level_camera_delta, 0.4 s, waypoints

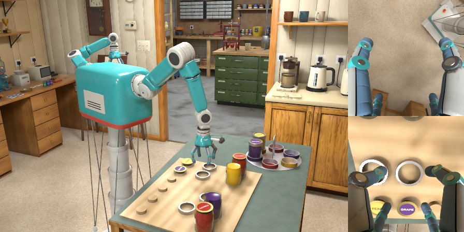R 122 706 1416, 1 100 0, -94 1 -35, 83, tips 0 -48 123, 48 0 123, 0 48 123, -48 0 123. L -427 444 2352, 0 100 0, 72 0 -70, 126, tips 0 73 123, 73 0 123, 0 -73 123, -73 0 123. Base. Camera 1645, -1 33 95, 100 3 0

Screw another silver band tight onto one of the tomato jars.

R493515493500489500501t500501500i499500500m500500500 L500500500
